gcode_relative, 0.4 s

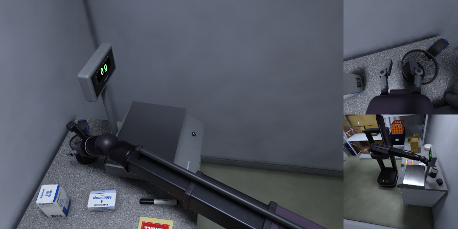R 410 919 109, 22 83 -52, 97 -26 0, 37. Camera -65 496 830, 68 9 -72, 13 -99 -1

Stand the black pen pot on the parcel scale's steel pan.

G91 G1 X4.4 Y1.4 Z-14.7 A-5.0 B1.3 C0.0 S25.1
